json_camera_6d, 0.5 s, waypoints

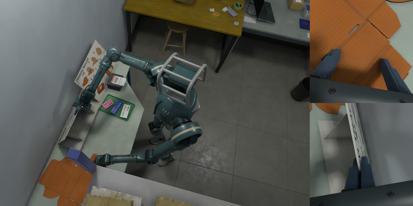R -543 73 1510, -59 62 52, -81 -45 -38, 3. L -435 466 1587, -56 44 70, -17 -89 42, 76. Base. Camera 1671, 5 -43 -90
{"right": {"position": [-0.543, 0.073, 1.510], "rotation": [0.005, 0.643, -0.766, -0.811, -0.446, -0.379], "gripper": 0.003}, "left": {"position": [-0.435, 0.466, 1.587], "rotation": [-0.811, -0.121, -0.572, -0.166, -0.890, 0.424], "gripper": 0.076}, "base": [0.000, 0.000, 0.000]}

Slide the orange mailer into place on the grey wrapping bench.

{"right": {"position": [-0.543, 0.074, 1.510], "rotation": [0.005, 0.644, -0.765, -0.809, -0.447, -0.381], "gripper": 0.000}, "left": {"position": [-0.428, 0.455, 1.603], "rotation": [-0.819, -0.112, -0.563, -0.175, -0.885, 0.431], "gripper": 0.076}, "base": [0.000, 0.000, 0.000]}
